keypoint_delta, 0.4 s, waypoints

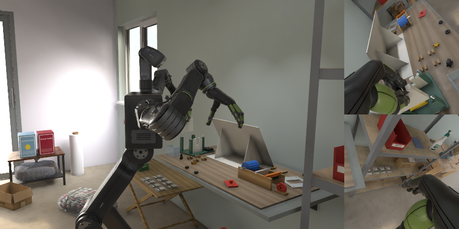R 195 185 1076, 0 100 0, 95 0 -30, 96, tips 15 -12 123, 21 106 124, 4 106 125, -13 107 122, -28 104 102. L 89 335 2049, 3 100 -1, -68 3 74, 4, tips 14 -35 124, 24 -54 126, 5 -55 125, -10 -42 56, -22 -42 51. Base. Camera 571, 0 14 99, 100 0 0

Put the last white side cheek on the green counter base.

R500500500t500500500i500500500r500500500 L502521502503501498497501504t504472488i497515494m500513493r500500501l501500500 B500500500
